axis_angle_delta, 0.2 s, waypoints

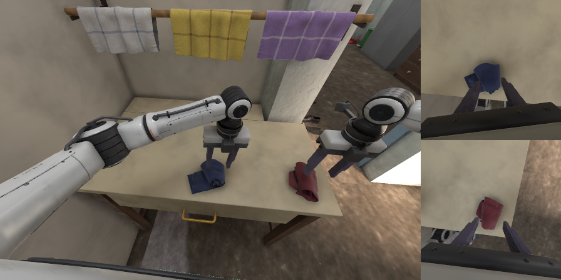R 444 -320 888, 0 0 -100, 0 -100 0, 71. L 455 10 864, -3 11 -99, 17 -98 -12, 61. Base. Head 6 49. Camera 148 8 1341, 66 7 -75, 10 -100 0

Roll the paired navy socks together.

right position: 0.0 0.0 0.0
left position: 0.1 -1.2 0.1; rotation: 0.99 0.09 -0.09 3.4
base: 0.0 0.0 0.0
